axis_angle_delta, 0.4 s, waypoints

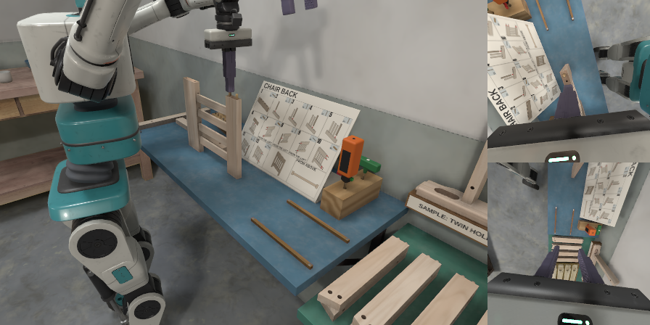R 443 -350 541, 17 -14 -98, 96 23 14, 48. L 416 -33 305, 1 -1 -100, -100 -8 -1, 0. Base. Camera 97 -910 563, 34 81 -49, 92 -38 1

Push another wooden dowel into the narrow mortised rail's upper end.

right position: 0.4 -0.1 -0.1; rotation: 0.28 0.96 -0.04 0.2
left position: 0.4 1.0 1.0; rotation: 0.77 0.64 0.00 1.2; gripper: 2.0
base: 0.0 0.0 0.0
